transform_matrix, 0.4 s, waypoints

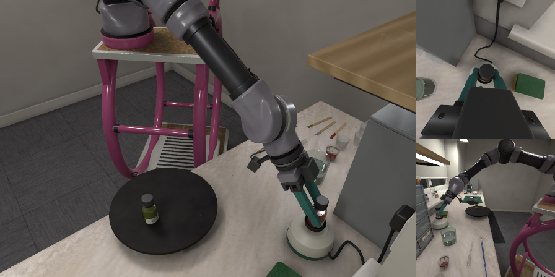R 820 496 101, 22 52 -82, 92 -39 0, 33. Camera 1278 316 656, -77 -10 -63, -12 99 0
matrix: 0.326 0.919 0.222 0.820 0.756 -0.394 0.523 0.496 0.568 -0.002 -0.823 0.101; gripper: 0.033

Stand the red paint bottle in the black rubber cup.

matrix: 0.325 0.919 0.223 0.820 0.756 -0.394 0.523 0.496 0.568 -0.002 -0.823 0.101; gripper: 0.068
